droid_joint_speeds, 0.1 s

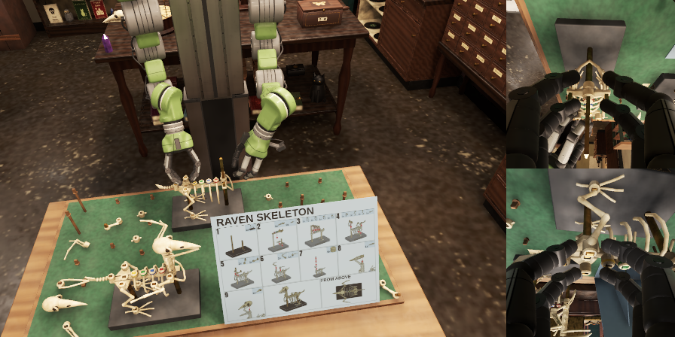R joints -12 -32 47 109 139 117 53, 459 -121 168, 48 8 -88, -16 99 0, 25, tips 18 -22 146, 18 20 146, -18 18 146, -18 -20 147. L joints -4 -17 72 62 152 145 -41, 477 53 192, 0 -46 -89, 100 1 -1, 24, tips 18 20 147, 18 -20 146, -18 -19 146, -18 19 146. Torso joints 836. Base. Camera 1310 14 979, -73 7 -69, 13 99 -4

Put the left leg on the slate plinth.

[0.12, 0.03, 0.29, -0.12, -0.17, 0.41, -0.33, 0.81, 0.000, 0.000, 0.000, 0.000, 0.000, 0.000, 0.000, -0.027, 0.000, 0.000, 0.014, -0.005, 0.00, 0.00, 0.00, 0.00, 0.00, 0.00, 0.00, 0.81, 0.000, 0.000, 0.000, 0.000, 0.000, 0.000, 0.000, 0.000, 0.000, 0.000, 0.000, 0.000, 0.000, 0.000, 0.000, 0.00]
